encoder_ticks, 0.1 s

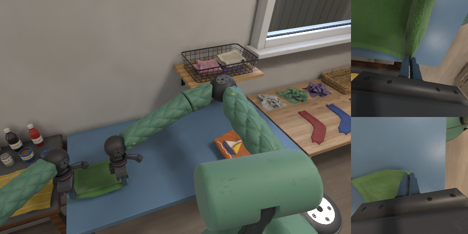R joints 103 8 -105 107 -77 73 10, 575 204 846, -9 1 -100, -99 9 9, 5. L joints 96 75 -100 123 92 -89 -47, 597 419 845, -8 0 -100, -99 9 8, 6. Torso joints 533. Base. Camera -73 221 1714, 71 -29 -64, -39 -92 -1
3215,2142,855,3268,1171,2878,2161,5,3140,2905,916,3449,3095,1033,1508,6,533,0,0,2048

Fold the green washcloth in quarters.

3211,2149,870,3244,1207,2897,2127,7,3146,2887,923,3425,3119,1003,1505,7,533,0,0,2048
